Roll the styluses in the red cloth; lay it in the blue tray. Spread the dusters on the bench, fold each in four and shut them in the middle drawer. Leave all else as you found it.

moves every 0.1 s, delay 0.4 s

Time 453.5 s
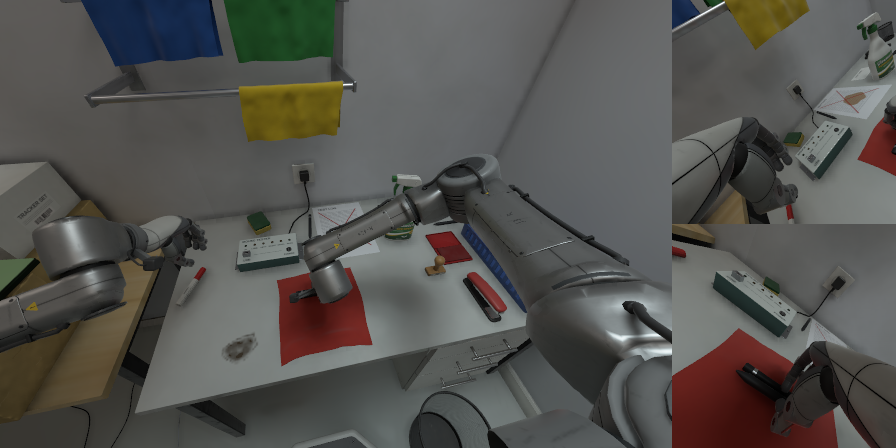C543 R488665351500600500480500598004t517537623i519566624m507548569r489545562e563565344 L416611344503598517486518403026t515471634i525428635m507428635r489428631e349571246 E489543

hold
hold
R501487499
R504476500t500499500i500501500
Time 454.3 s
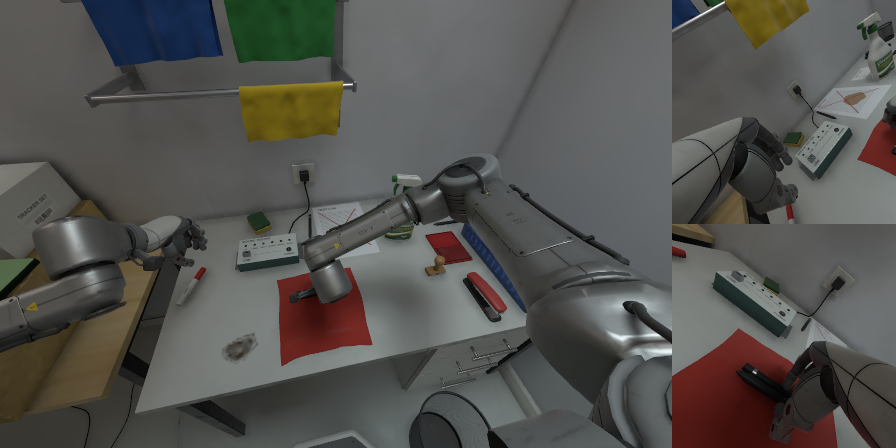C543 R488664351500600500480500598011t517532623i518570624m507547580r489543571e564564344 L416611344503598517486518403026t515471634i525428635m507428635r489428631e349571246 E489543

R542475508500500500500
R538477507
R525485504
R511494501
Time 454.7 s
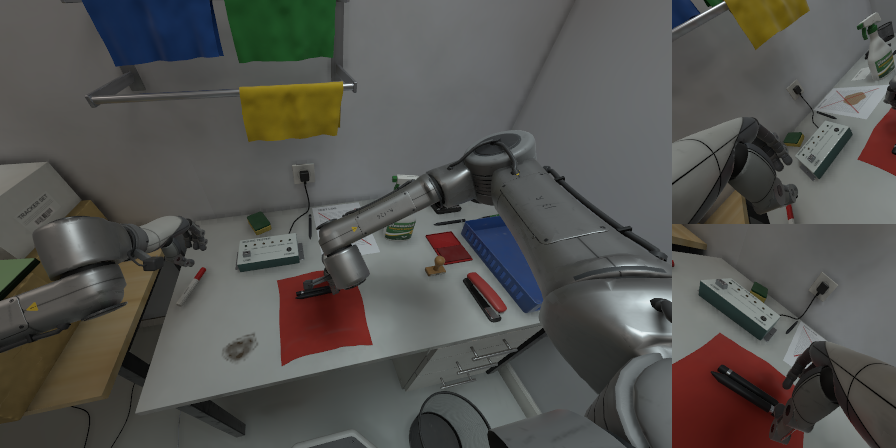C543 R498653353500600500480500598012t516531623i518571624m507547580r489543571e574553344 L416611344503598517486518403026t515471634i525428635m507428635r489428631e349572246 E489543

R502499500
hold
hold
hold
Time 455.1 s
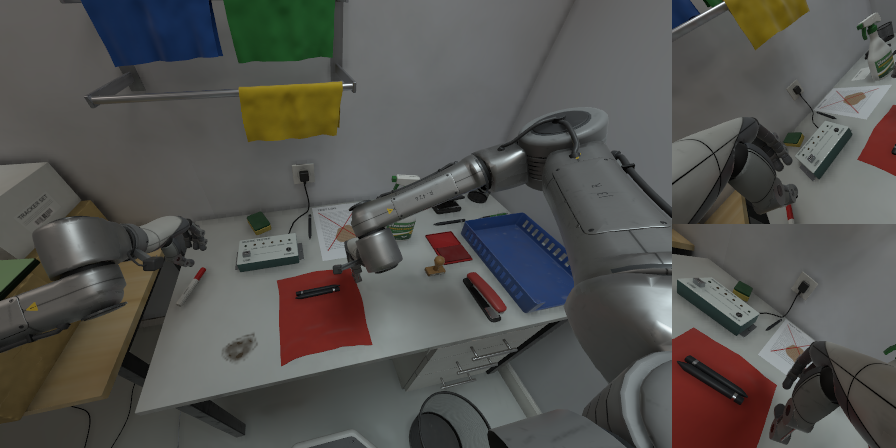C543 R512644356500600500480500598012t516531623i518571624m507547580r489543571e589544339 L416611344503598518486518403026t515471634i525428635m507428635r489428631e348572246 E489543

B503500500
B513500500
B526501501
B537501501
